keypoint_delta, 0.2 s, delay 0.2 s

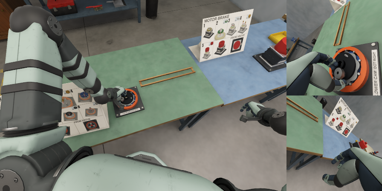R 449 546 213, 0 100 1, 38 -1 93, 20, tips 12 16 104, 13 62 105, 5 36 62, -8 34 55. L -124 639 347, 0 100 0, -37 0 -93, 38, tips 13 -14 104, 20 -64 105, 5 -65 105, -8 -34 55. Base. Head 12 60. Camera 718, 0 87 50, 100 0 0

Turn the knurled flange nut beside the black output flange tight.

R500500500498500496501500504t500500500i500499500m500500500r500500500 L502501531503499509496499492t500500500i500500500m500500500r500500500 B500500500 E500500
